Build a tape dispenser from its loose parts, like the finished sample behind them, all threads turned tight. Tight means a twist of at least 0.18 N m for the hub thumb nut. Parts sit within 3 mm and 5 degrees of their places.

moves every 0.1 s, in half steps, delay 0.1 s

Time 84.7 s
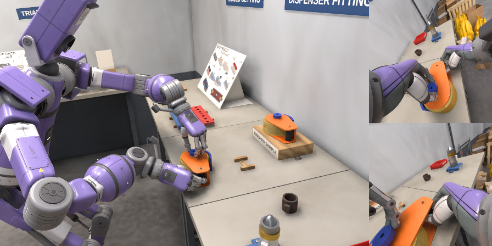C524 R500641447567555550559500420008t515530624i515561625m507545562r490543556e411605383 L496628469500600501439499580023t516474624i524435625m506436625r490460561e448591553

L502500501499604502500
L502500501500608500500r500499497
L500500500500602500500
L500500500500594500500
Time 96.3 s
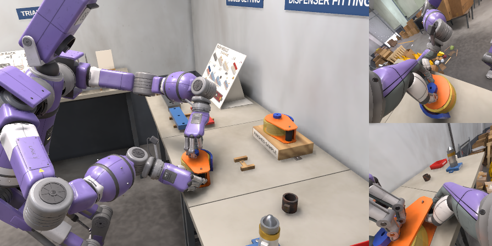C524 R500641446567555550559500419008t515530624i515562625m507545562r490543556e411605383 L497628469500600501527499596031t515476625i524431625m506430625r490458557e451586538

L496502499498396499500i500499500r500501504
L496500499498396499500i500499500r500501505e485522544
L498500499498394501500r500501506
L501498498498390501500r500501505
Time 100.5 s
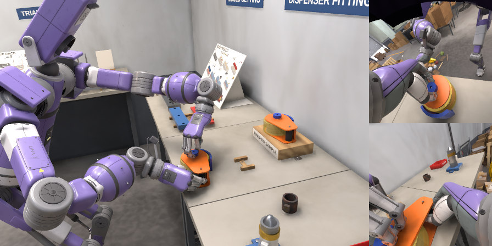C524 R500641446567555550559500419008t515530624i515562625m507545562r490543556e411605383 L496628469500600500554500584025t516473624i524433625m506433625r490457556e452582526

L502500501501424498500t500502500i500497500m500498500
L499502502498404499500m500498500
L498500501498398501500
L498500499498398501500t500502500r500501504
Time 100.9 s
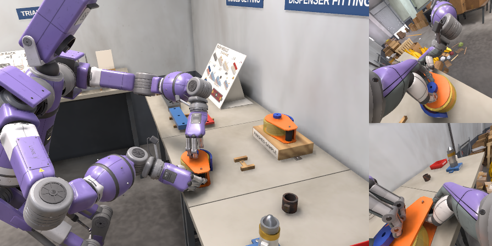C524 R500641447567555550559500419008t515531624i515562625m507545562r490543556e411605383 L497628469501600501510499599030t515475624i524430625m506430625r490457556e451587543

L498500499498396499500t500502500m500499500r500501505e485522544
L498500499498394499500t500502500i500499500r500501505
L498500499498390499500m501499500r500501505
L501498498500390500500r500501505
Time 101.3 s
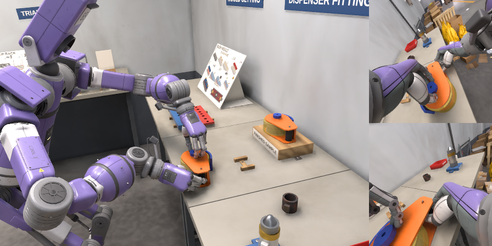C524 R500641447567555550559500420008t515530624i515562625m507545562r490543556e411605383 L496629469500600501441499581033t515477624i524429625m506429625r490459561e448591553

L501500498500390500500
L502500499500390500500e511500428
L502500501500386500500
L502498501502412501500
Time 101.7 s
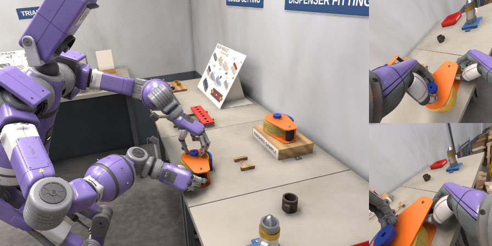C524 R500641447567555550559500419008t515530624i515562625m507545562r490543556e411605383 L496629469500600499401500516034t515477624i524429625m507428625r490460566e449593544

L498500499502452501500
hold
hold
hold
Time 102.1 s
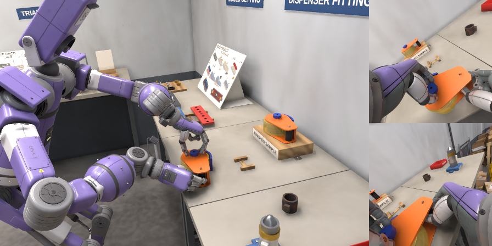C524 R500641447567555550559500419008t515530624i515562625m507545562r490543556e411605383 L496628469500600500403500476034t515477624i524429625m507428625r490460566e449594534

Lt500496500i500504500m500505500
hold
L500500500500502500500t500496500m500505500
L500500500500506500500t500501500i500504500m500505500e502492507
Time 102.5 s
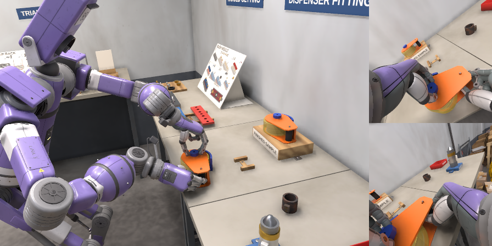C524 R500641447567555550559500419008t515530624i515562625m507545562r490543556e411605383 L496628469500600500403500477028t515475624i524432625m507432625r490460566e449594534

L500500500500514500500i500504500m500501500
L500500500500526500500
L500502500500556500500
L500502500500588500500t500493499m500505499
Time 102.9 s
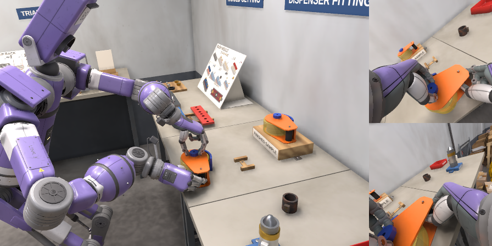C524 R500641446567555550559500419008t515530624i515562625m507545562r490543556e411605383 L496628469500600500400500491027t515476624i524435625m507434626r490460566e449593537

L499500502499604502500t500488498i499504499m499507498r500500497e496488578
L499500502499608502500t501484496i498507498m499508497
L500498500498606499500t500484496i498509498m500508497r500500497
L500498500498608499500t500483495i499509497r500500497
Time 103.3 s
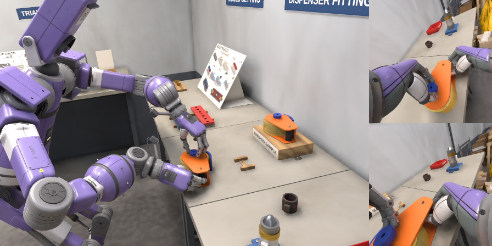C524 R500641447567555550559500419008t515530624i515562625m507545562r490543556e411605383 L496629469499600501419499559023t516474624i523434625m506436625r490460563e448591551

L500498500498606501500m500508497
L502498501498604501500r500500497
L502498501498606499500t500484496r500499497
L500498500500606500500
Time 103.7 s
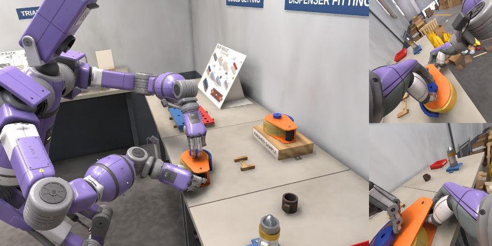C524 R500641447567555550559500419008t515530624i515562625m507545562r490543556e411605383 L496629469500600501481499598023t516473624i524435625m506436625r490459560e449589551

L501498498500600500500r500499497
L501498498500592500500
L500498500500574500500
L498498501500542500500r500499499
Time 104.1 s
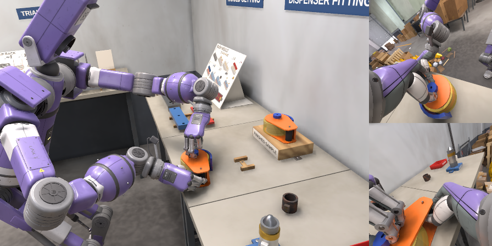C524 R500641447567555549559500419008t515530624i515562625m507545562r490543556e411605383 L496629469500600500547500588023t516473624i524435625m506436625r490458557e452584533

L499498502t500486496m500507497
Lt499490497i499506498m500506498
L502498501501500498500
hold
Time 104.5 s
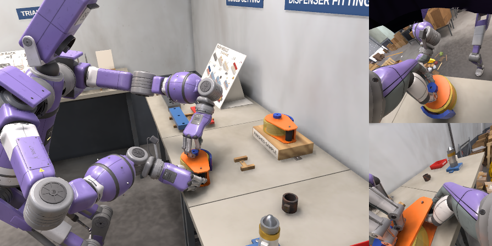C524 R500641447567555550559500419008t515530624i515562625m507545562r490543556e411605383 L496628469500600500557500582024t515474624i524435625m506436625r490457556e452581525

Li499506499m500505498
L499500502
Lt500490498i499505499
L500500500500498500500t500496499i500502499m500502499
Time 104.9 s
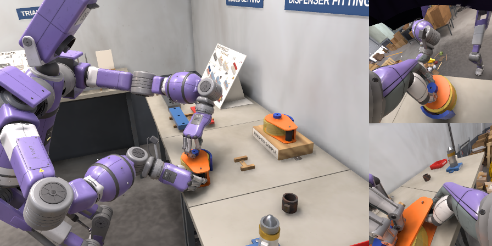C524 R500641447567555550559500419008t515530624i515562625m507545562r490543556e411605383 L496629469500600500557500582024t515474624i524435625m506436625r490457556e452581525

Lt500501500i500500499m500499500
L500500500500494500500t500501500i500499500
L499500502500488500500t500502500i500498500m500498500
L499500502500462500500t500502500i500497500m500498500
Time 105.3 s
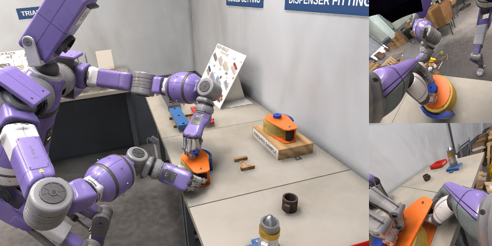C524 R500641446567555550559500419008t515530624i515562625m507545562r490543556e411605383 L496629469500600500554500584027t515476624i524434625m506434625r490457556e452581526

L500500500500430500500t500503500i500497500m500497500e497530597
L499500502500410500500t500502500
L499500502498402499500t501500500i500498500m500496500r500502505
L498500499498398499500r500501505
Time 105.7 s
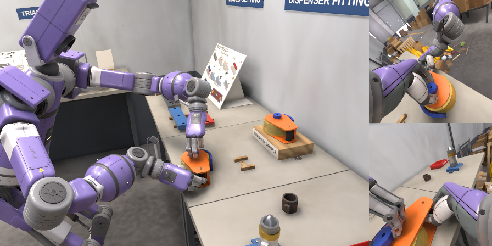C524 R500641447567555550559500419008t515530624i515562625m507545562r490543556e411605383 L496629469501600501508499600033t514478624i524431625m506431626r490457556e451586542

L499500498498394501500t500499500r500501505e483524551
L499500498498396501500r500501504
L501500498498392499500r500501504
L501498498500388500500i500499501r500501504
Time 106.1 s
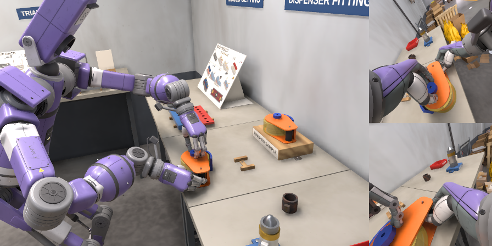C524 R500641447567555550559500419008t515530624i515562625m507545562r490543556e411605383 L496629469500600501438499579034t515478624i524429625m506429625r490459563e448591553

L501498498500388500500
L501500498500386500500e510504432
L500500500500388500500
L500500500502404499500
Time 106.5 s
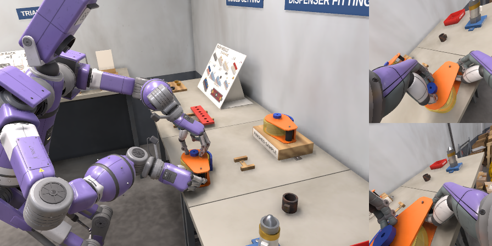C524 R500641446567555550559500419008t515530624i515562625m507545562r490543556e411605383 L496629469499600499401500512034t515477624i524428626m506428625r490460566e449593545

L500500500502442499500
L500500500502478501500
hold
hold
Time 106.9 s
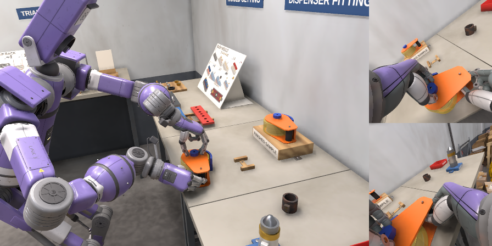C524 R500641447567555550559500419008t515530624i515562625m507545562r490543556e411605383 L496628469500600500403500476034t515477624i524428626m506428625r490460566e449593534

Lt500497501i500506500m500504500
Lt500496501i500507500m500505500
L500502500500502500500t500496500i500507499m500505500
L500500500500506500500t500494500i500507500m500505500e502492507
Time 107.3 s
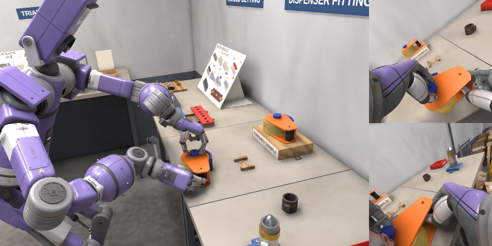C524 R500641446567555550559500419008t515530624i515562625m507545562r490543556e411605383 L496628469500600500403500477027t515475625i524434626m506432626r490460566e449593534

L500500500500514500500t500499500i500502500m500506500
L500500500500526500500t501495499i499504499m500502499
L498502499500556500500t501487496i498506497m500504497r500499498
L500502500500586500500t501481495i498509497m500506497r500500497
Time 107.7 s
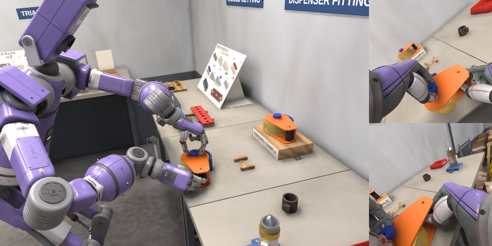C524 R500641446567555550559500419008t515530624i515562625m507545562r490543556e411605383 L496628469500600500400500491025t515475625i524435626m506435626r490460566e449592537

L499500502500602500500t500484496i499508498m500505498e496488578
L499500502500608500500t500484496i499510498m500506498r500500497
L499500502499606502500t500482495i499511497m500507497r500500497
L500500500499604502500m500508497
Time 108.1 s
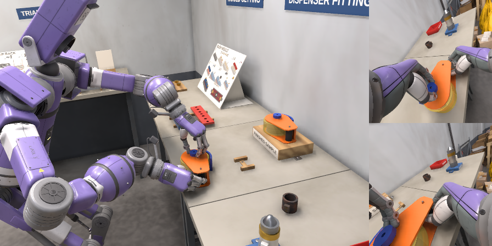C524 R500641447567555550559500419008t515530624i515562625m507545562r490543556e411605383 L496629469500600501419499559023t515473624i524435626m506435625r490460562e448591551

L502500501498604501500r500500497
L502500501498602499500t501481494
L502500501500604500500
L500500500500608500500r500499498
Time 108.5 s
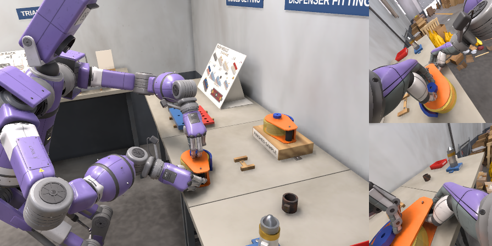C524 R500641447567555550559500419008t515530624i515562625m507545562r490543556e411605383 L496629469500600501479499598023t515473624i524435626m507435625r490460559e449589552

L501500498498600499500
L501500498500592500500
L500500500500576500500t502482495r500499499
L498498499500546500500
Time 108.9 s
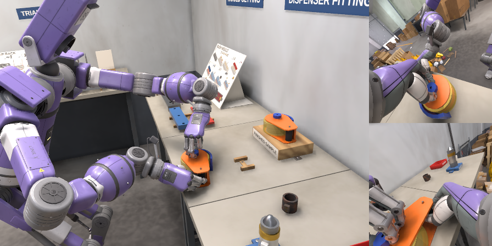C524 R500641447567555549559500419008t515530624i515562625m507545562r490543556e411605383 L497629469500600500546500589023t515473624i524435626m507435625r490459557e452585534

hold
L499500502502502499500r500499499
hold
hold
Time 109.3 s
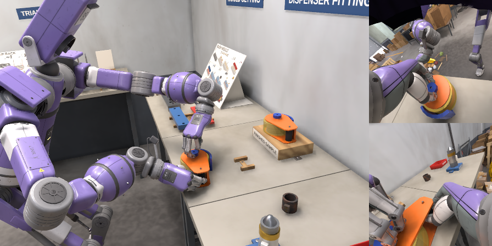C524 R500641447567555550559500419008t515530624i515562625m507545562r490543556e411605383 L496629469500600500557500582023t515473624i524435626m507435625r490457556e452581525

Lt501486496i498508497m499506498
L502500501500498500500t500495499i499503499m500502499
L502500501501492498500t500501500i500499500m500499500
L500500500501482498500t500501500
L500500500500456500500t500502500i500498500m500498500
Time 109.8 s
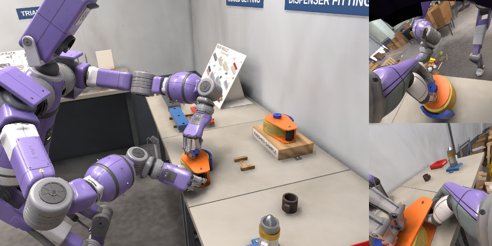C524 R500641446567555550559500419008t515530624i515562625m507545562r490543556e411605383 L496629469500600500555500584025t515474624i524434626m506434625r490457556e452581526

L500500500500426500500t501502500i500497500m500498500e497530595
L499500502500408500500t501504500i500494500m500495500r500501502
L498500501498402499500t501503500m500496500r500501505
L498500499498398499500t500501500i500498500r500502508
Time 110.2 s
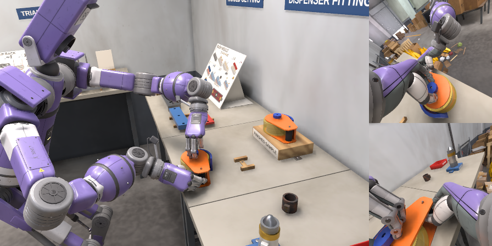C524 R500641447567555550559500420008t515530624i515562625m507545562r490543556e411605383 L497629469501600502513498599031t515477624i524431626m506431625r490457556e451587543

L498500499498396501500r500502506
L498500499498398501500i499501500r500501505
L501500498498394499500
L501498498500392500500r500500502
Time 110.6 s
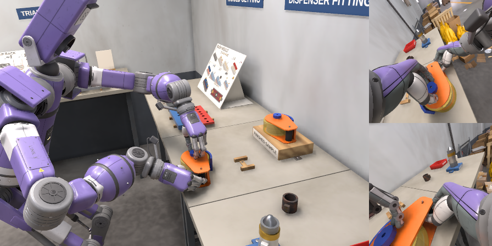C524 R500641447567555550559500419008t515530624i515562625m507545562r490543556e411605383 L496629469500600501444499583035t515478624i524428626m506428625r490460564e448589554

L501500498500388500500
L502500499500388500500
L502500499501390498500
L500498500501404498500
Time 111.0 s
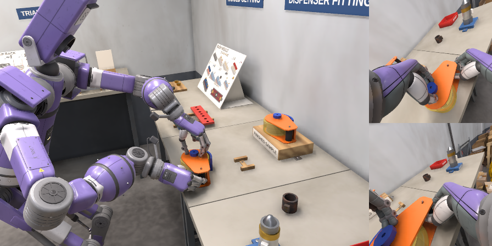C524 R500641447567555550559500419008t515530624i515562625m507545562r490543556e411605383 L496629469499600500402499520035t515478624i523429626m506428625r490460566e449591545

L498500499502444501500
L499500502502480501500
L499500502
hold
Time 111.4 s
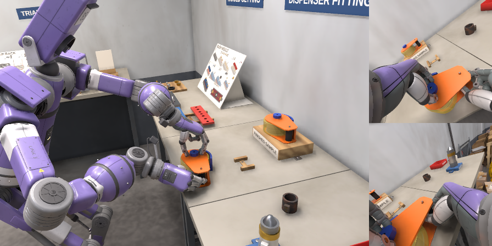C524 R500641446567555550559500419008t515530624i515562625m507545562r490543556e411605383 L496629469500600500403500476035t515478624i523429626m506428625r490460566e449592534

Lt500495500i500506500m500504500
Lm500505500
L500502500500502500500t500495500i500506500m500505500
L500500500500504500500t500500499i500507500m500505500
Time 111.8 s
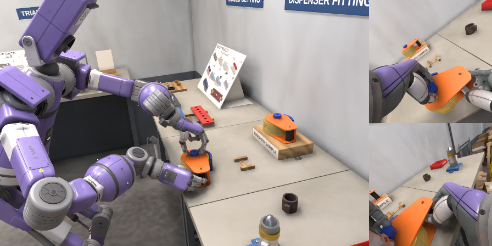C524 R500641446567555550559500419008t515530624i515562625m507545562r490543556e411605383 L496628469500600500403500476028t515475625i523433626m506431625r490460566e449592534

L500500500500508500500i500501499m500505500
L500500500499516502500t500499500i500503499m500501500
L500502500499534502500t501490498i500504498m500501499
L500500500500566500500t501484497i499508498m500503498r500500497e500492558
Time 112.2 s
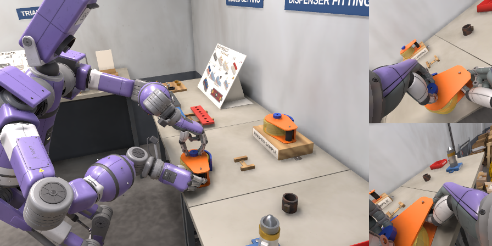C524 R500641446567555550559500419008t515530624i515562625m507545562r490543556e411605383 L496629469500600500402500482026t515477624i524435626m506436626r490460566e449592536

L500500500500594500500m500504498
L499500502500606500500t501484496i499509498m500505498r500500497
L500500500500606500500t501483496i498511497m499506498r500500497
L500500500500606500500t501482495i498512497m499507498
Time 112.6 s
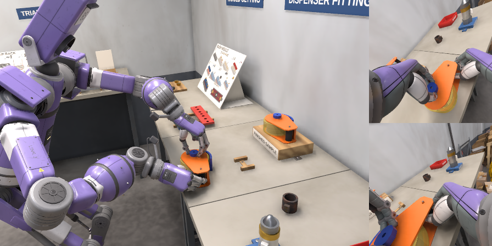C524 R500641446567555550559500419008t515530624i515562625m507545562r490543556e411605383 L496629469499600501408499539023t515473624i524435626m506435625r490460563e449591549

L500500500498604501500m500507497r500500497
L500500500498604501500r500499497
L502500501499604502500
L502500501500606500500
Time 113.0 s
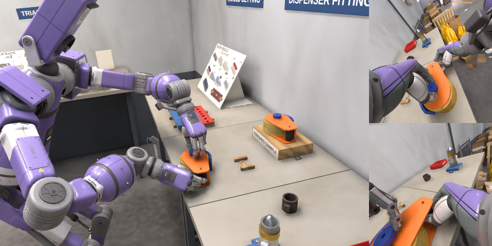C524 R500641447567555550559500419008t515530624i515562625m507545562r490543556e411605383 L496629469500600501459499591023t515473624i524435626m506436625r490459559e448589553

L500500500498604499500r500499498
L498500499498598499500
L500500500500588500500
L500500500501568498500r499499499
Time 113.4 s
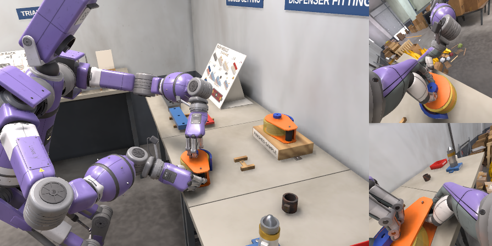C524 R500641447567555550559500419008t515530624i515562625m507545562r490543556e411605383 L496629469500600500529500596023t515473624i524435626m507436625r490458557e451586538

L500500500501534498500
Lt501485496i499511497m499505498
Lt501488497i499509497m500504499
hold
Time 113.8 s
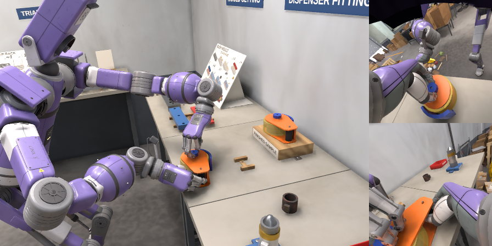C524 R500641446567555550559500419008t515530624i515562625m507545562r490543556e411605383 L496629469500600500557500582023t515473624i524435626m506436625r489457556e452581525

hold
hold
L501500502
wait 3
Lt500494499i499505499m500502499
L500500500500498500500t501500500i500501500m500501500
L500500500500492500500t500501500i500499500m500499500
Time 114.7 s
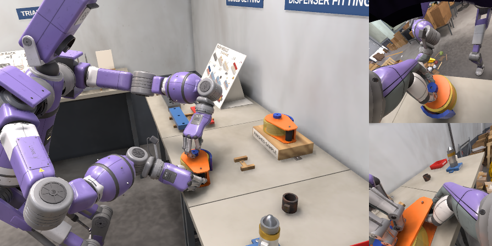C524 R500641447567555550559500419008t515530624i515562625m507545562r490543556e411605383 L496629469501600500556500583024t515473624i524435626m507435625r489457556e452581525

L499502502500482500500t500501500i500498500m500498500
L499502502500454500500t500502500i500498500m500498500e502522571
L502500501500424500500t500503500i500497500m500497500
L500500500500406500500t500504500i500496500m500496500
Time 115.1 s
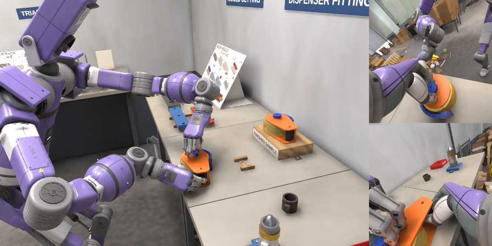C524 R500641446567555550559500419008t515530624i515562625m507545562r490543556e411605383 L497629469501600501542499591028t515475624i524432626m507433625r489457556e452584533

L498500499498396499500t500502500
L496500499498396499500m500499500
L498500499498398501500i500498500r500500501
L499500498498400501500r500501504
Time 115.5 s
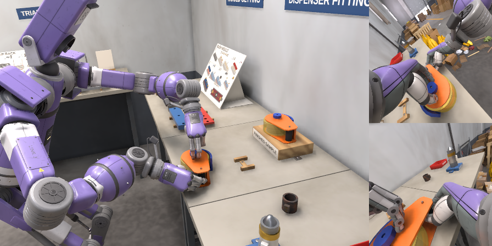C524 R500641447567555550559500419008t515530624i515562625m507545562r490543556e411605383 L497629469501600502474499597035t514478624i525429626m507429625r489457556e449588551

L501500498498398499500i499500500m500499500r500501505
L500500500500396500500r501501505
L501500498500392500500r501501505
L502500499500390500500r501501504
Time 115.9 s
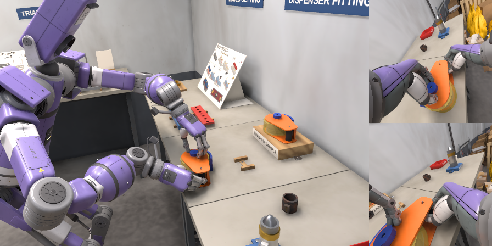C524 R500641447567555550559500419008t515530624i515562625m507545562r490543556e411605383 L496629469499600501417499555035t514478624i524428626m507429625r489458561e448589552

L502500499500388500500i500500499r500501503
L500498500501404498500
L498500499502444499500
L500500500502482501500r500500501
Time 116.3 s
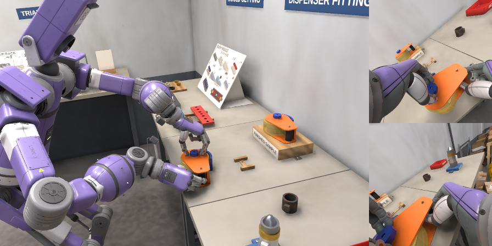C524 R500641446567555550559500419008t515530624i515562625m507545562r490543556e411605383 L497629469500600499401500484035t515478624i524429625m507428625r490459565e449592537

hold
hold
Lt500495500i500503500m500505500
Li500504500
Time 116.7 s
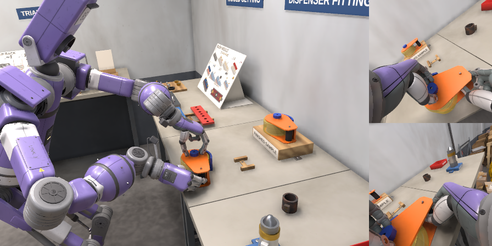C524 R500641447567555550559500419008t515530624i515562625m507545562r490543556e411605383 L497629469500600500403500476035t515478624i524428625m507428625r490460566e449592535

L500500500500502500500t500495500m500505500
L500500500500506500500t501500500i500504501m500505500
L499500502500514500500m500503500
L499500502500526500500t500501500i500504500m499500500
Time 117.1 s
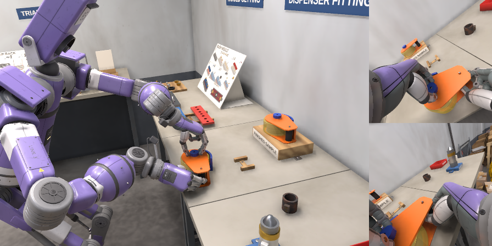C524 R500641447567555550559500419008t515530624i515562625m507545562r490543556e411605383 L496629469500600500402500478027t515475625i524432625m507433626r490459566e449592535

L500502500500556500500i500507500e502490551
L500502500500586500500t500494499i500504499m500504499
L500500500500604500500t501488497i499506498m500507498r500500497
L498500501499608502500t501482496i499507497m500509497
